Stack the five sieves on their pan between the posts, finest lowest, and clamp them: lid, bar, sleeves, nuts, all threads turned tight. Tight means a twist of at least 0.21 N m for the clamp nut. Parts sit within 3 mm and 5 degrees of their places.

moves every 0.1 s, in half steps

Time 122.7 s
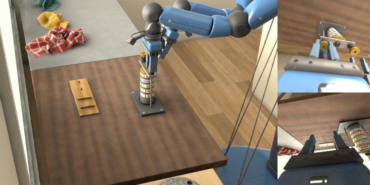C533 R524727672457589485534500406059e621696709 L515709608500600500474500597028e594662610

L500498502500504500500
hold
hold
L500498502500498500510
L500498502500488500500
L500498502500450500500
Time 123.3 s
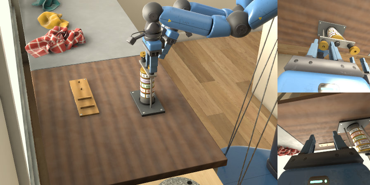C533 R524727672457589485534500406059e621696709 L515709608500600500467500595038e594662610

L502500500500412500500
L502500500500396500500
L502500498500392500500
L500500498500390500500
L500500500500392500500
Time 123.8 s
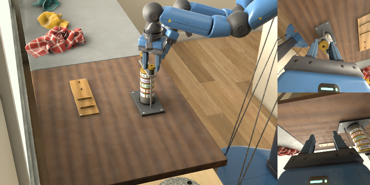C533 R524727672457589485534500406059e621696709 L515709608500600500403500524038e594662610

L500498500500392500500
L500498500500392500500
L500498500502390500500
L502500500502390500500
L502500500500392500500
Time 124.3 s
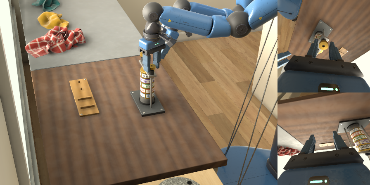C533 R524727672457589485534500406059e621696709 L515709608500600500423500436038e594662609

L500500500500392500500
L500498502500392500500
L500498500500392500500
L500498500502392500500
L500500500502392500500
